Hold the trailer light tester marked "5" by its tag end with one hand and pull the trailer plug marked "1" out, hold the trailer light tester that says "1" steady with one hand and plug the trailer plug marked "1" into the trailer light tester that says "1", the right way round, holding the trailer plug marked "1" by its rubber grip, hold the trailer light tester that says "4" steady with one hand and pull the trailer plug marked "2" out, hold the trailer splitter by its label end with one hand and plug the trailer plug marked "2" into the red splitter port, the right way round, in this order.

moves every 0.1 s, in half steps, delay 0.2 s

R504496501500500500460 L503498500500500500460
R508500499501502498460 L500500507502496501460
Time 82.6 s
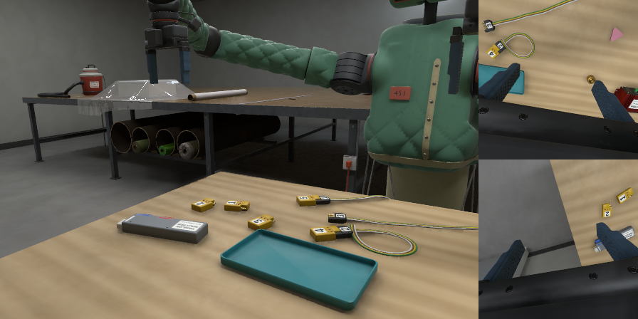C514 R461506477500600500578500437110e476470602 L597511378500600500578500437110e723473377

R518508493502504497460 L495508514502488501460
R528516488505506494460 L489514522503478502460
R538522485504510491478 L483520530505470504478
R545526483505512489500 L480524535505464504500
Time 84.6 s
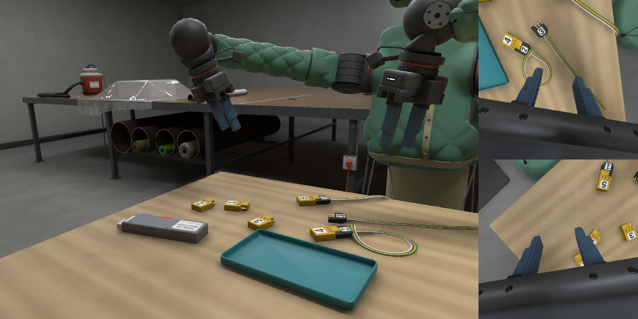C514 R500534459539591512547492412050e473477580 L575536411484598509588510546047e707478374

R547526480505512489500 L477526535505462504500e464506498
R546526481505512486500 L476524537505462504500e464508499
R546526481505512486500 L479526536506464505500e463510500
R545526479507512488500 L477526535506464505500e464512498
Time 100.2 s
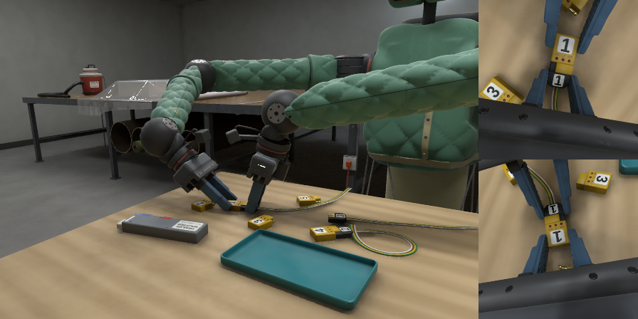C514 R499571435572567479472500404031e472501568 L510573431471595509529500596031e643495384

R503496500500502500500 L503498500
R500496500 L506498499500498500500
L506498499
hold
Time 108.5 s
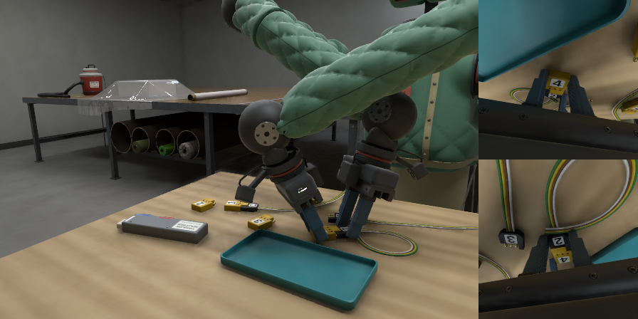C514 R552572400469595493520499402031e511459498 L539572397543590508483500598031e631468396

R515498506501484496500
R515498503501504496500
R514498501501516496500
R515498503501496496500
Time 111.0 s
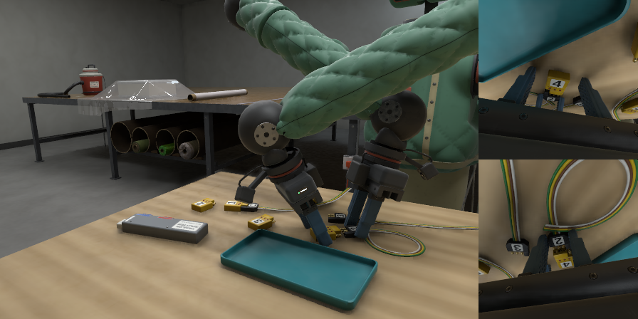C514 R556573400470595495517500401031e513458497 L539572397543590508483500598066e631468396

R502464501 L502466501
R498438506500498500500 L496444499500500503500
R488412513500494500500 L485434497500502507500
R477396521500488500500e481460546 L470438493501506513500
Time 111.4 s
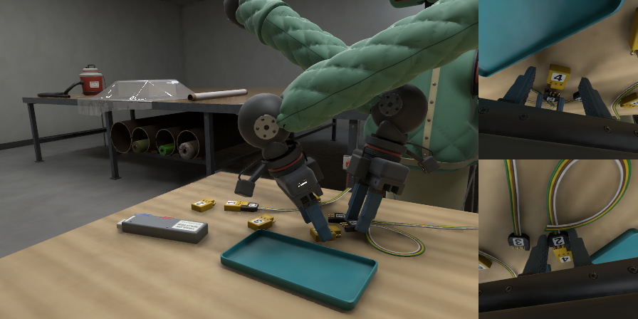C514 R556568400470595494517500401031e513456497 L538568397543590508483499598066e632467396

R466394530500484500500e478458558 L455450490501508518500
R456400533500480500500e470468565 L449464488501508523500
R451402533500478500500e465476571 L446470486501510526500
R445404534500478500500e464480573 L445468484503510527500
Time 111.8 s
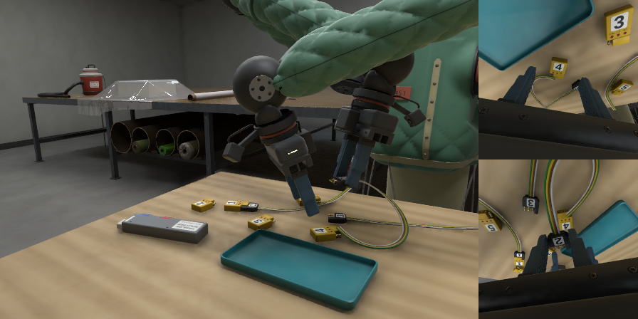C514 R550547405470595491527499404031e509446509 L531556395533594507487497599066e633462397

R441412536502476501500e463488575 L442468488503510530500
R435418539502472501500e461496578 L439468488502512531500
R427432539500472500500e461506578 L440472491502512534500
R420448536500470500500e459518574 L437478491503512537500
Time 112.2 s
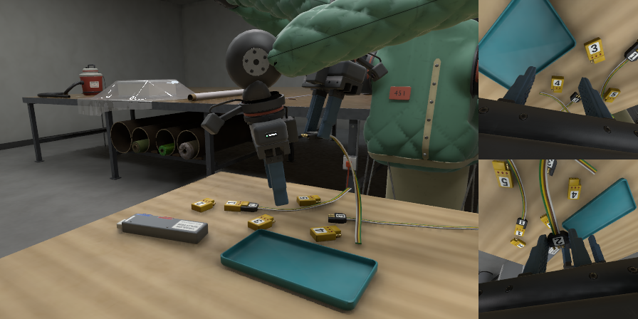C514 R537528412472595486544500410031e501438527 L518550392514599507496494600066e634462396

R416468533500468500500e457532565 L439484495503514537500
R413492528502468501500e458542558 L440494501503514537500
R411516524500468500500e460552548 L445504504503514537500
R410536518500470500500 L447510508505514538500
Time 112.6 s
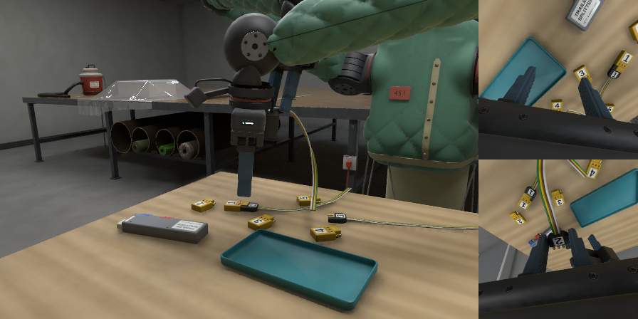C514 R519519420477595480563499423031e493440546 L505546390490599509508492599066e635465395

R413550514499472502500 L451514513503514537500
R419564510499472502500 L454520519502512534500e493558490
R425572507500474500500 L460524521504510532500e493562490
R426578503502476501500 L464526523503510530500e491566491
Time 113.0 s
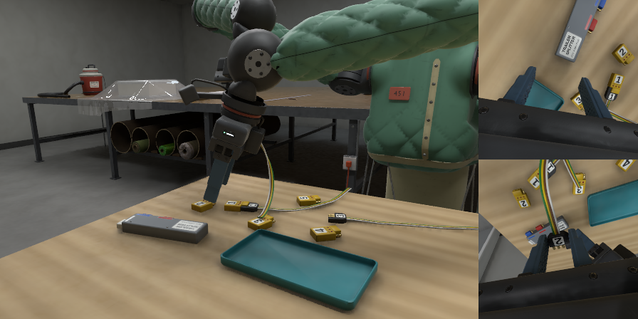C514 R500528423482595475579499439031e484450558 L493549392465593513520494598066e637473391

R431584499500476503500 L465530524504510528500e488574493
R435582497499478502500 L464530529503510527500e487570498
R438582497498480499500 L467530528501510526500
R446570496500482500500 L471522526501508523500
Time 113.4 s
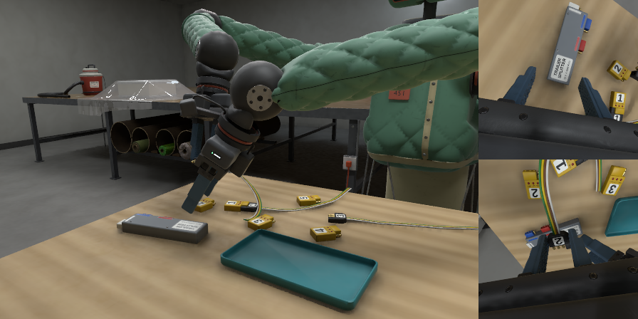C514 R484546423486595473589500454031e479462561 L484556397448584519528496596066e638483389

R461552496499486502500e494540478 L481516519503506517500
R478530496499490502500e496530478 L491508513502504511500
R494510498e499520482 L498500506
L502498501500500503500
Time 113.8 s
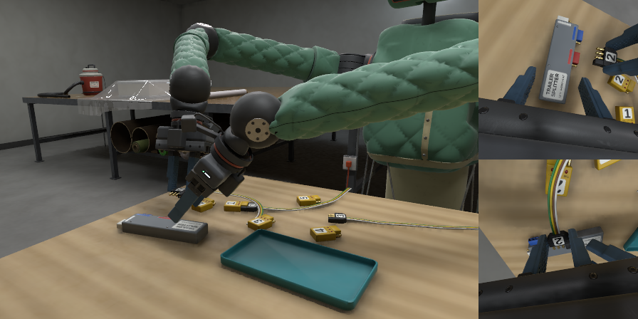C514 R473560422490595471594500465031e476473561 L478561401438575522534500594066e637493388

hold
hold
L502496501
hold
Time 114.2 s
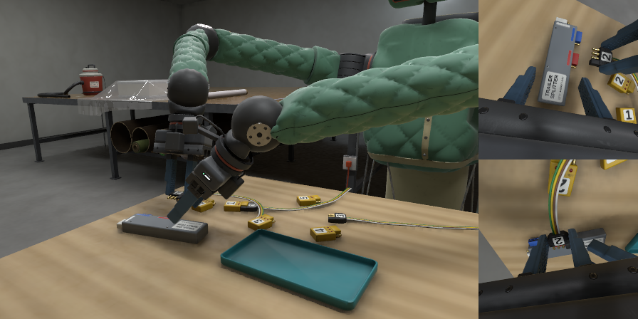C514 R472561422490595471594500467031e476474561 L478561402437574523534500594066e638494388

R504496501
R506494499
hold
hold
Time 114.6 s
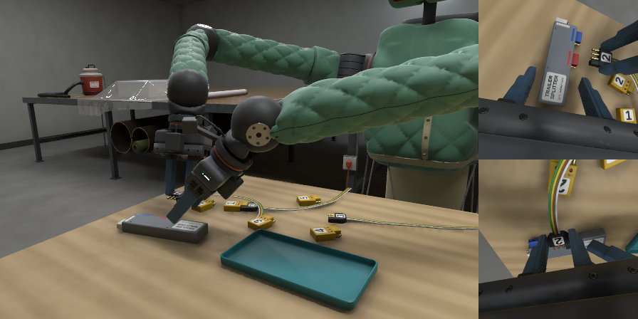C514 R473562422490595471594500467031e476474561 L477561402437574523534500594066e637494388

hold
R501518498 L502516501
R501538498 L502536501
R501546496 L502544501500502500500
R501538496 L502536501
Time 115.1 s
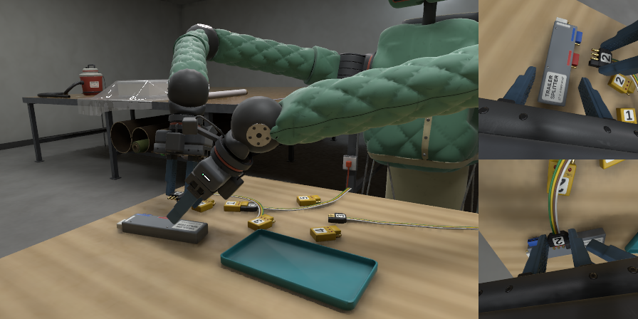C514 R473563422490595471594500466031e476474560 L478563402437574523534500594066e637495388

R501520498 L502520501
R503506502 L504506501
hold
hold
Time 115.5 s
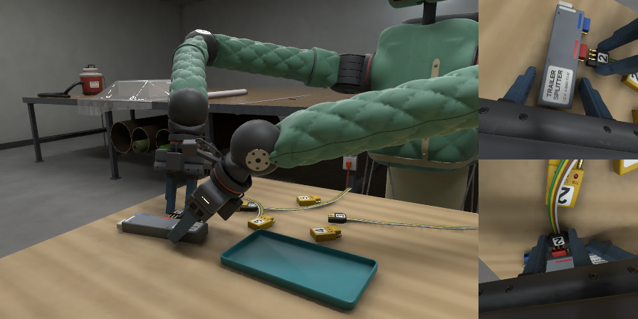C514 R472571421490595471594500466031e476478558 L477571402437574524535500594066e636500388

L502498501
hold
L502496501500500500460
L503494500500500500460
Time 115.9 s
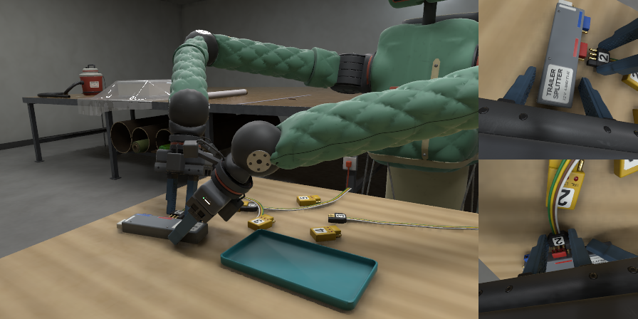C514 R472572421490595471594500466031e476479558 L477571402437574523535500594066e636501388

L503494500500500500460
hold
hold
L503498502499500502460
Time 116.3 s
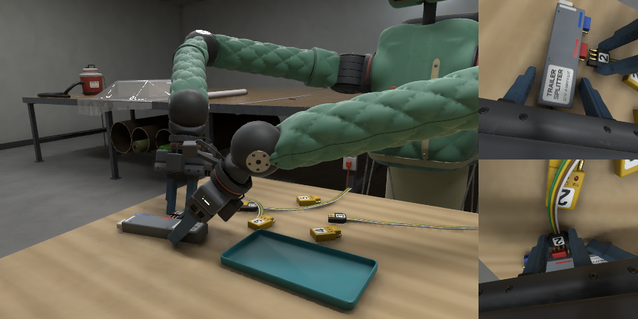C514 R472572421490595471594500466031e476479558 L477571402437574524535500594066e636501388

L503498502499500502490
L503498502500500500490
L502498501500500500490
R501496498
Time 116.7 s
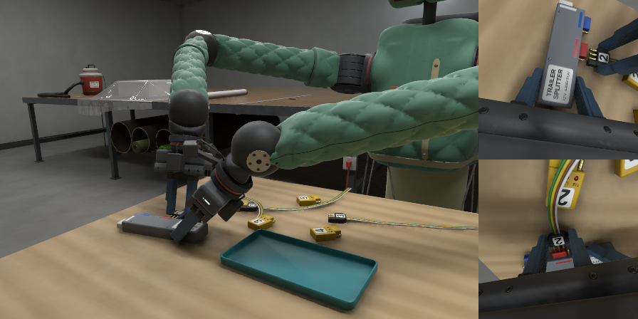C514 R472572421490595471594500466031e476479558 L477571402437574523535500594048e636501388

R499496494498502499500
R500496493
R500496493
R499496492 L504498505500502500500
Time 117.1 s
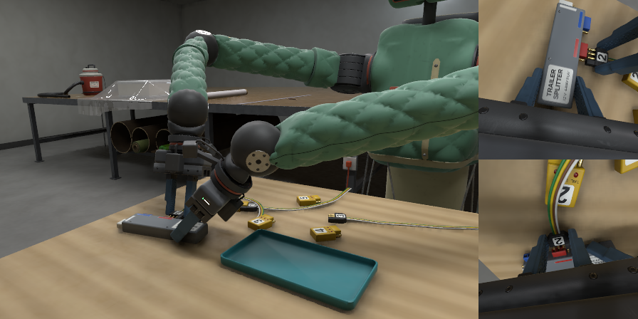C514 R472572420490595471594499466031e476479558 L477571402437574524535500594048e636501388

R497496490499498502500 L503498510500504500500
R497494488496490502500 L502498514502506501500
R498494486496488502500 L503500517503508500500
R499494487497506500500e505506469 L503500517
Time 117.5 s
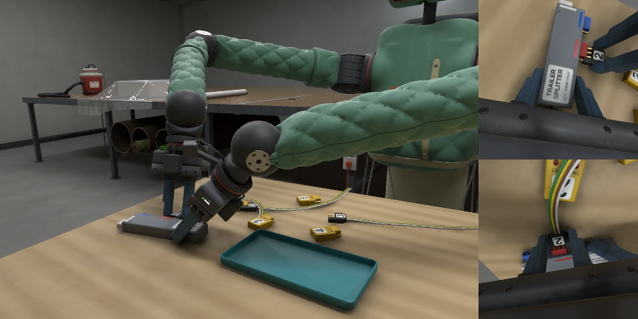C514 R471572419490595471594499467031e476479556 L477571402437574523535500594048e636501388

R502494487497520500500e507500470
R501494488494502501500e503510480
R500494490494482501500
R500494490494496501500
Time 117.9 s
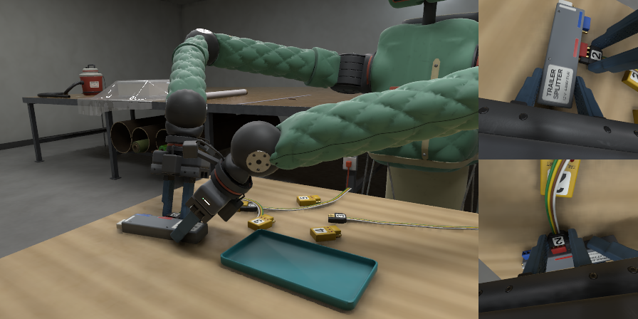C514 R471572418489595472593500463031e476478555 L477571402437574523535500594048e636501388

R503494490496516502500
R503494490497502500500
R500494490496482499500
R500494490494496501500
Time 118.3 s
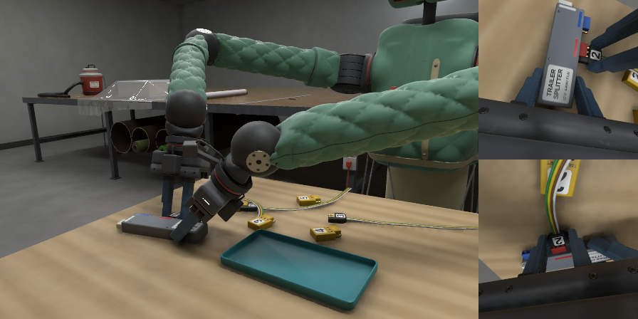C514 R471572418489595472593500463031e476478555 L477571402437574524535500594048e636501388

R503494490496516502500
R504494488496504502500 L504500518503510500500
R501494488496482499500
R500494490496494499500
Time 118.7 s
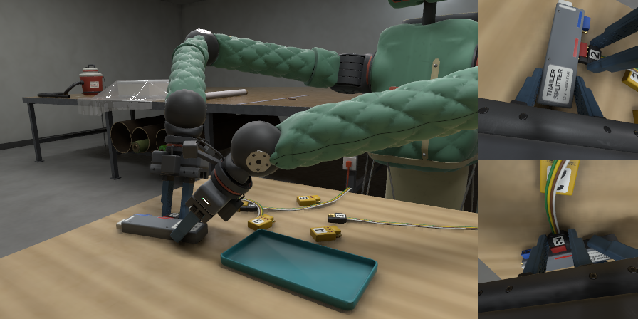C514 R471571418489595472593500463031e476478554 L477571402437574524535500594048e636501388

R503494490496516502500e506502472
R503494490496502502500e504506474
R500494490496482502500
R500496490494496501500
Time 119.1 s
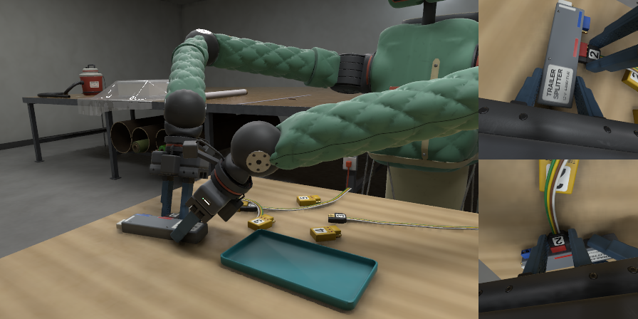C514 R471571417489595471593499463031e476478554 L477571402437574524535500594048e636501388

R503494490494516501500
R503494490496502502500
R500494490497482500500
R500494490496494499500
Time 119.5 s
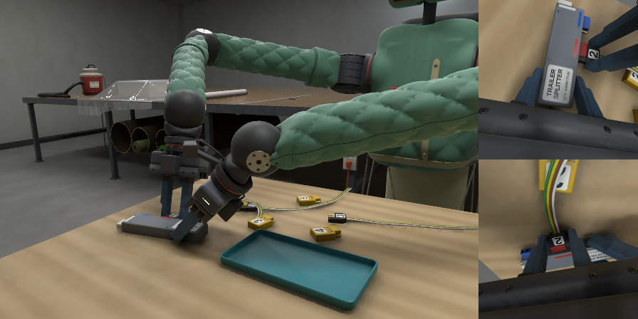C514 R471571417489595471593500463031e476478554 L477571402437574524535500594048e636501388

R503496490496512502500
R503496490496508502500
R503496490496494502500
R500496493 L502498514500506500500
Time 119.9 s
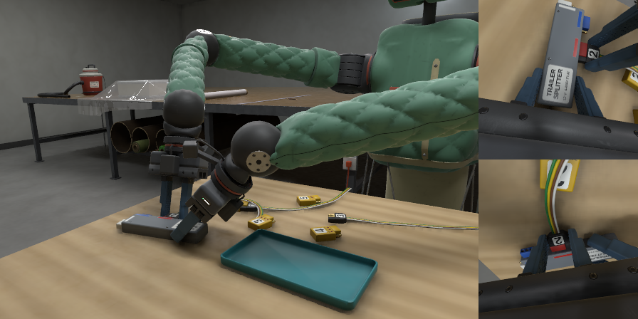C514 R470571417489595471593500464031e476479554 L477571402437574524535500594048e636501388

R502496497497498500500 L502498511500504500500
R503496502498500499500 L502498504500502500500
R504498505501500498500 L503496500500498500500
L502496497
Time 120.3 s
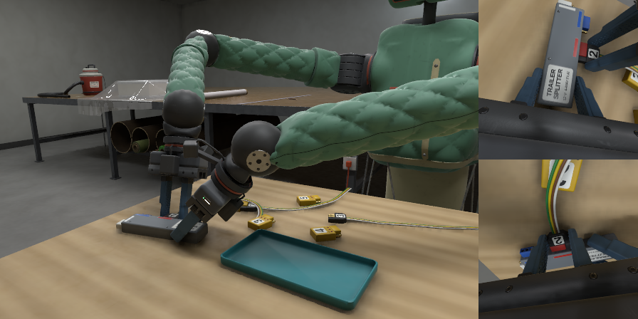C514 R470571417490595471594500466031e476479554 L477571402437574523535500594048e636501388

R505498504
hold
hold
R505498504500500500515 L502496497500498500515
hold
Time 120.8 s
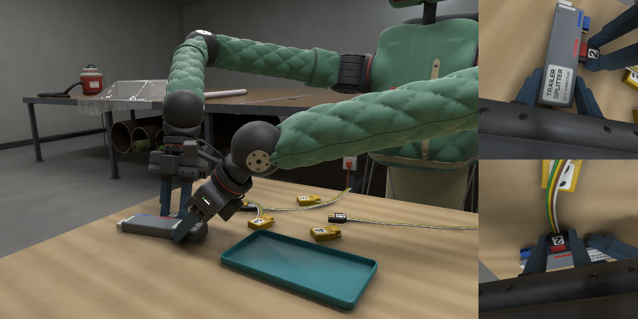C514 R470571417490595471594499466031e476479554 L477571402437574523535500594048e636501388

hold
R505496504501498498500
R503496502
hold
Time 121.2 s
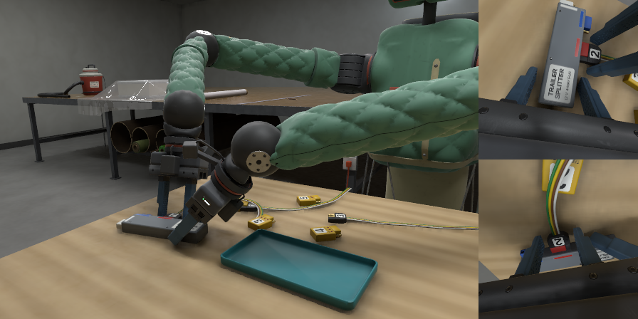C514 R470572417490595471594499466046e476479555 L477571401437574523534500594063e636501388

R503484500e504500481 L503484500
R503464500 L503466500
R505440504 L511442498
R507420510 L521424495
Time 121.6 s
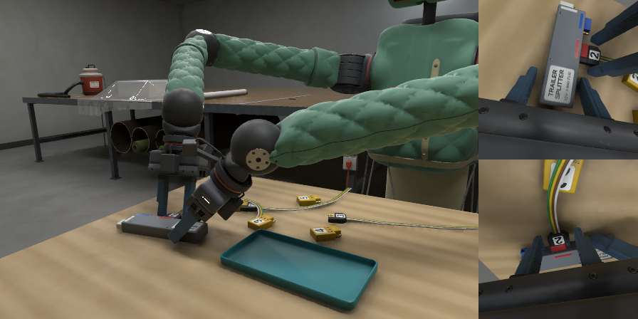C514 R470570417491595471594499466046e476478555 L477570401437574523534500594063e636500388

R507408515 L534416490
R507410520e505472511 L546424484e531470488
R510426520 L545440486
R508444516 L535456489
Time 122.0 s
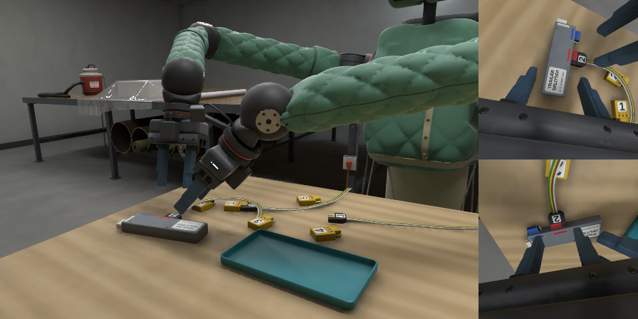C514 R471553420491595471594499466046e477472559 L482555400437574523534500594063e642492386

R505468511 L522476494500500500500
hold
hold
hold
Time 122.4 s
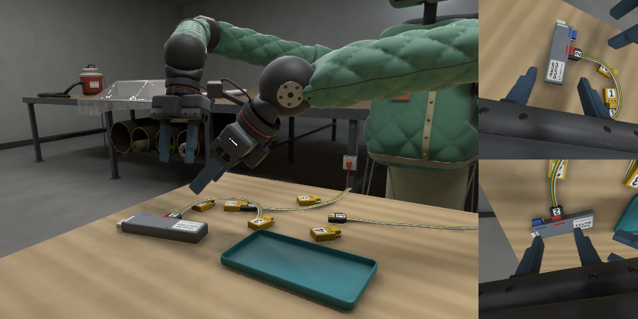C514 R472544423491595471594499466046e477467564 L488547397437574522534500594063e649486383

L504494501
hold
hold
R504496501 L506496499
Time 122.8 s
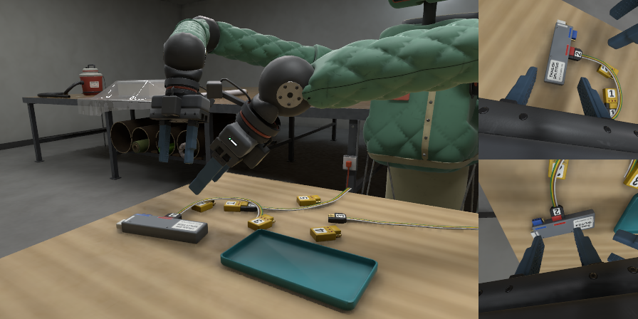C514 R472544423491595471594499466046e477467564 L488547397437574522534500594063e649485383

L506494499
hold
hold
hold
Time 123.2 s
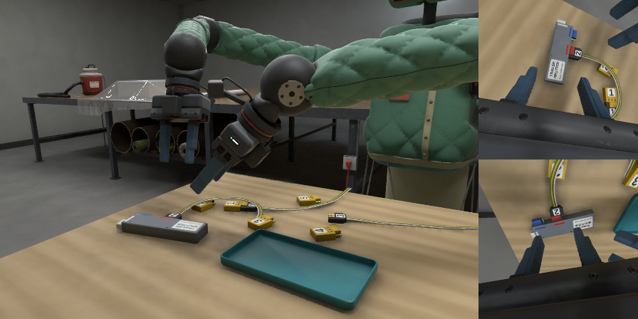C514 R472544423491595471594499466046e477467564 L489547397437574523534500594063e650485383

hold
hold
hold
hold
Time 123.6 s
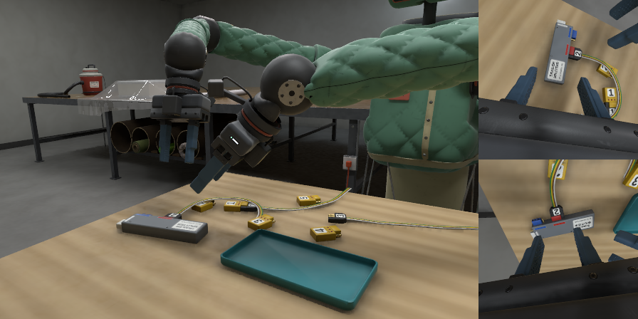C514 R472544423491595471594499466046e477467564 L489547397437574523534500594063e650485383

hold
hold
hold
hold
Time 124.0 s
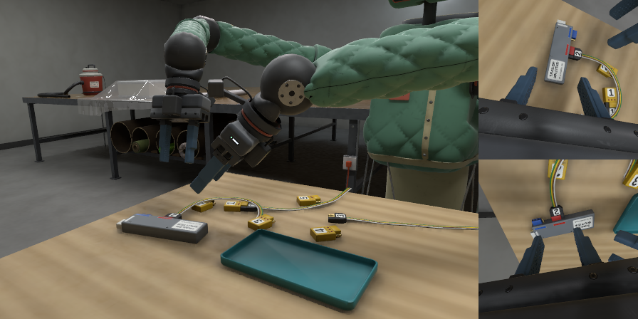C514 R472544423491595471594499466046e477467564 L489547397437574523534500594063e650485383

done
